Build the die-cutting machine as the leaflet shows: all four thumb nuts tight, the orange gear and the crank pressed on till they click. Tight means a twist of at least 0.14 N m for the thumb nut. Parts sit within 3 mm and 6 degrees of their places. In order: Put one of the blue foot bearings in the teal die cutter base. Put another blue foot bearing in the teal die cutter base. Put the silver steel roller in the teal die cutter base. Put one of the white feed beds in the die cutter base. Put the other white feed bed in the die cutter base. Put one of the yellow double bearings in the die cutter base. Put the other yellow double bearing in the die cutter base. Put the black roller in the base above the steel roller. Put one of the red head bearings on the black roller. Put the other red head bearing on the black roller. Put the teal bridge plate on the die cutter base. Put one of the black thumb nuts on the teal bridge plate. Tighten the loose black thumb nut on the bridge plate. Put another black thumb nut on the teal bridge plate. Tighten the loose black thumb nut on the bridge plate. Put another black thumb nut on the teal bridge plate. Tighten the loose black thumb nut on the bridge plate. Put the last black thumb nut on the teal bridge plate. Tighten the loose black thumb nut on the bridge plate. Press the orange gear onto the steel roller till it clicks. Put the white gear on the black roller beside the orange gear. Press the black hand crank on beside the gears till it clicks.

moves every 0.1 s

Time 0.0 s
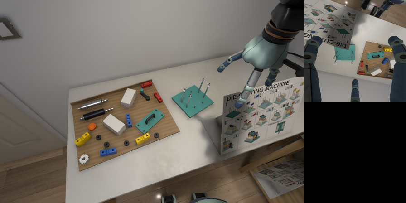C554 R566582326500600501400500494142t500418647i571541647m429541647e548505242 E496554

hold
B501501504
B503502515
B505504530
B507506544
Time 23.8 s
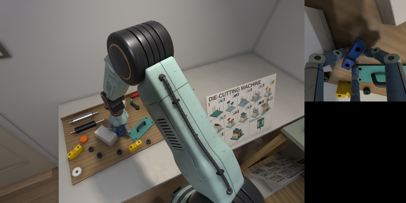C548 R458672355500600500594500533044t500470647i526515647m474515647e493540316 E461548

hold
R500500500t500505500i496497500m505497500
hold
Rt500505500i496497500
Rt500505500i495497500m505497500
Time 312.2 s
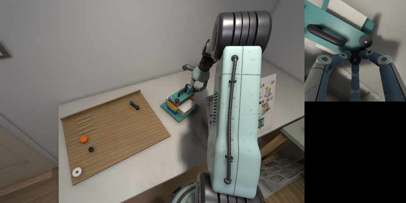C548 R558647406487599504586509550020t500482646i516508646m485509645e547539332 E461548

R500501499492558502500
R500500499492558502500
R499500499493559502500
R499500499493558502500
R499500499493558503500
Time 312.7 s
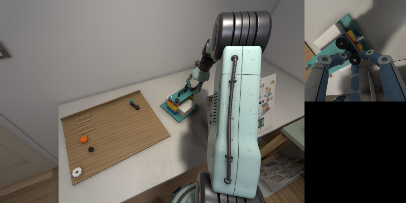C548 R558647406487599504583513445020t500482647i516508646m484509645e547539332 E461548

R499500499492558503500
R499500499492558502500t500507497i491497497m505494498
R499500499492558502500t500503499i497499499m502498499
R498500500493554502500t500499500i501501501m500501500
R498501500496534501500t500498500i503502500m498502499
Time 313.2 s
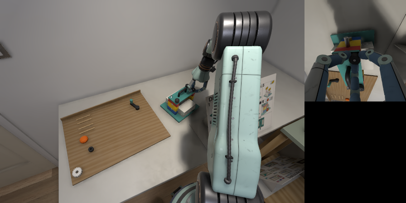C548 R559647406486599504492503400022t500481647i516508646m483509646e547539332 E461548

hold
R499500500500502500500
hold
hold
R500497500501492500500m497500501
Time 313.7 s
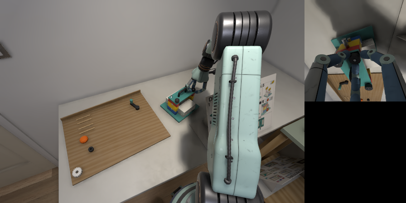C548 R558647405487599504480502402025t500479647i518510646m484510645e547539332 E461548

R501494500502482500500
R501494500504468499500m500499501
R501496500506455498500
R501498500507448498500
R500500500507447498500t500499500m501500500
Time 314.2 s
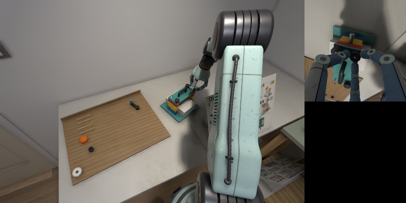C548 R559645405487599504545509411026t500479647i518510646m482509646e547538331 E461548

R500500500507447499500i500501501m499501501
R500500500507447499500
R500500500507447498500i501501501
R500500500507448498500m499501500
R500500500507448499500
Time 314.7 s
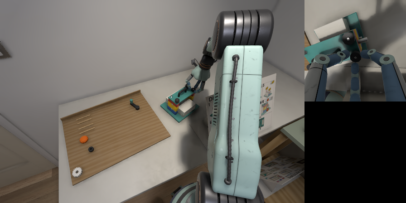C548 R559645405487599504599514491028t500478647i519511647m481510647e547538331 E461548

R500500500507448499500
R500500500507447498500
R500500500507447498500
R500502500507447498500
R500504500507447498500t500506500i495497500m505498500
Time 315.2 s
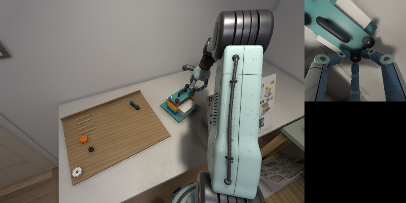C548 R559645405487599504561505579028t500478647i519511647m481511647e547538331 E461548

R499505500507447498500
R499505501506450498500t500506500m505497500
R499504500503470499500t500502499i498498499m502499499
R500502500501489500500t500505497i494496497m506497497
Rt500508496i490494495m511495495
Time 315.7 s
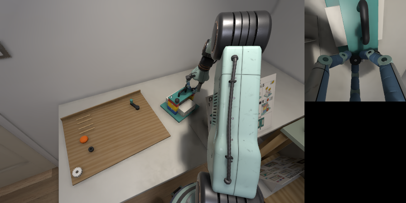C548 R558647406487599504499496600021t500482647i516509647m483509647e547539332 E461548

Rt500510496i489493494m513493494
R500501500500504500500t500509496i490494494m511494494
R500501500497523501500
R500501500494544502500i489495494
R500500500493553502500m510492495
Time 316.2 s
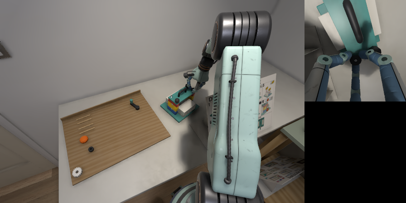C548 R558647405487599504532501595020t500483646i516508646m485510646e547539332 E461548

R500500500493555502500
R500500500493554502500i487497495m508489495
R500501500492554502500i488498495m506484495
R500500499492555502500i489499496m503481495
R499500497493555502500i491500497
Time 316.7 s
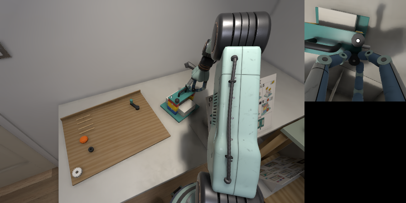C548 R559647406487599504597512522020t500481647i513508645m492518645e547539332 E461548

R499500496493556502500t500511495i494500498
R498500496492551502500
R498500497495532502500i495498498m498482497
R497500498498511501500
hold
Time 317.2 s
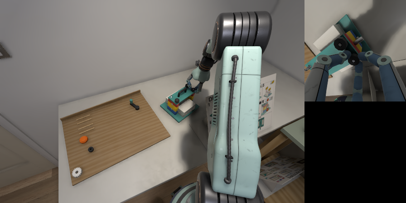C548 R559647406487599504587514453018t500481647i512508645m492515645e547539332 E461548

hold
R499500500500500500500
hold
hold
hold
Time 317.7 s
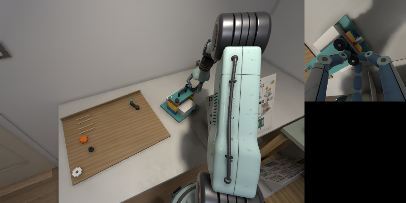C548 R559647406487599504587513452018t500481647i512508645m490514645e547540333 E461548

R500500500500500500500
Rt501512494i497498499
hold
hold
R500500500500500500500
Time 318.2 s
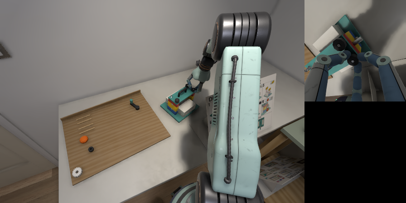C548 R560647406487599504587513452018t500480647i511508645m489513645e547540333 E461548

Rt501513494i499498499m501484496
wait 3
Rt500508497i500499500m502492498
Rt500501500i500500501m500499500
Rt500498500i502501500m498501500
Rt500497500i503502500m497501500
hold
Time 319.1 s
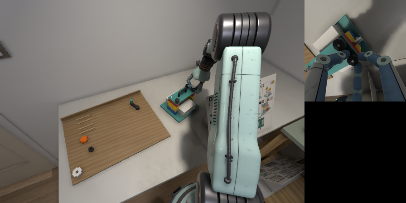C548 R560647406487599504587513452022t500478648i512508645m487515645e547540333 E461548

Rm498500500
hold
Ri502501500m498499500
R499497499t500501499i503501501m497498501
R497491498500499501500i504501501m496497501
R496486498
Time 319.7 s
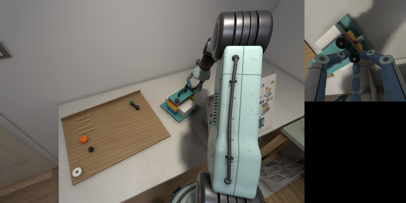C548 R559644406487599504587514453027t500478647i517510645m483512646e547539332 E461548

R498484499i502501501
R499484499i502501501m499499500
R500485500
R500489500
R500494500
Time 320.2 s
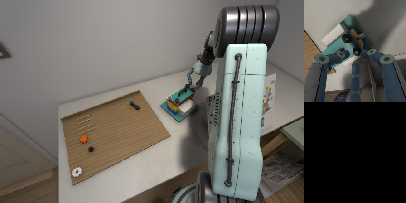C548 R558637405486599504587514453028t500478647i519511646m481511646e546535329 E461548

hold
hold
hold
R500507500500499500500
R501514501
R501518501500499500500
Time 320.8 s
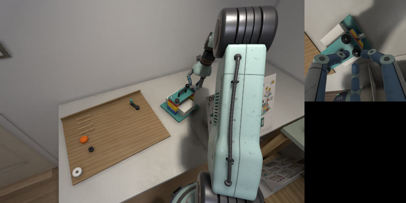C548 R559640406486599504587514453028t500478647i519511646m481511646e547536330 E461548

R500518500
R499515499
R500511499
R500506500
hold
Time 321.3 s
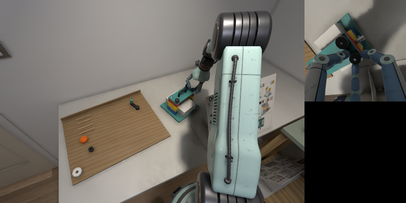C548 R559647406486599504588514454028t500478647i519511646m481511646e547539332 E461548

hold
Rt500505500i496498500m504498500
hold
Rt500505500i496498500m504498500
Rt500501500i499500500m500499500
Rt500507497i492495496m508495496
Rt500513494i484490491m516490491
Rt500518490i479487486m522488486
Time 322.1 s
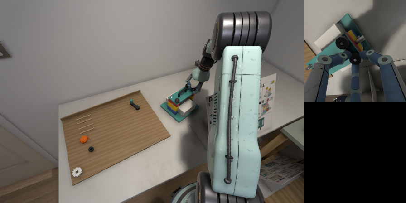C548 R558647406486599504588514454020t500482647i516509646m485509646e547539332 E461548

Rt500517491m520489487
Ri480488488m520489488
Rt500511495i486492493m514493493
hold
R500499500500501500500
R500499500499508500500
R500500500498515500500
R501500500498518501500
